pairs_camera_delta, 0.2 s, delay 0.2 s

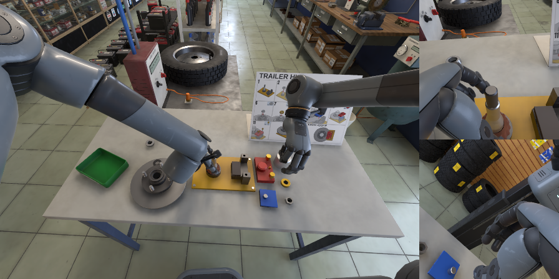R 234 74 531, -22 77 60, -5 60 -80, 32, tips 17 23 124, 26 71 125, 6 70 125, -13 40 67. L 9 83 639, 49 51 71, 27 68 -68, 45, tips 17 -2 125, 27 -84 125, 6 -44 74, -13 -40 66. Head -2 49. Camera 1479, 0 -66 -75

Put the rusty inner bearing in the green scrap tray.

R: position x=+0 y=+0 z=+0 grip=-1 thumb thumb_x=+0 thumb_y=+0 thumb_z=+0 index index_x=+0 index_y=+0 index_z=+0 middle middle_x=+0 middle_y=+0 middle_z=+0 ring ring_x=+0 ring_y=+0 ring_z=-1 | L: position x=-1 y=+21 z=+23 rotation rx=+0.1 ry=-0.1 rz=-0.1 grip=+1 thumb thumb_x=+0 thumb_y=-1 thumb_z=-1 index index_x=+0 index_y=-1 index_z=-1 middle middle_x=+0 middle_y=+0 middle_z=+1 ring ring_x=+0 ring_y=+0 ring_z=+1
